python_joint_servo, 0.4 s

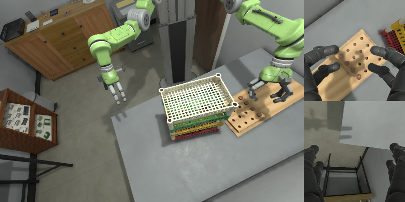R joints 34 -27 90 47 143 114 79, 468 -454 232, 25 -16 -96, 85 51 13, 126, tips 18 -74 147, 18 74 147, -18 74 147, -18 -74 147. L joints 6 -1 78 23 40 -91 88, 657 209 214, 41 -17 -90, -38 -92 -1, 53, tips 18 35 135, 18 -35 135, -18 -35 135, -18 34 135. Torso joints 810. Base. Camera 903 -206 807, -51 -9 -86, 13 97 -18
right.servo_j([0.589, -0.468, 1.576, 0.813, 2.496, 1.982, 1.374])
right.gripper.move(0.126)
right.move_thumb(0.018, -0.074, 0.147)
right.move_index(0.018, 0.074, 0.147)
right.move_middle(-0.018, 0.074, 0.147)
right.move_ring(-0.018, -0.074, 0.147)
left.servo_j([0.113, -0.024, 1.364, 0.403, 0.692, -1.595, 1.531])
left.gripper.move(0.053)
left.move_thumb(0.018, 0.035, 0.135)
left.move_index(0.018, -0.035, 0.135)
left.move_middle(-0.018, -0.035, 0.135)
left.move_ring(-0.018, 0.034, 0.135)
torso.move(0.810)
base.move(0.000, 0.000, 0.000)

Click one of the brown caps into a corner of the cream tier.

left.servo_j([0.168, 0.099, 1.063, 0.363, 0.551, -1.267, 1.483])
left.gripper.move(0.054)
left.move_ring(-0.018, 0.035, 0.135)
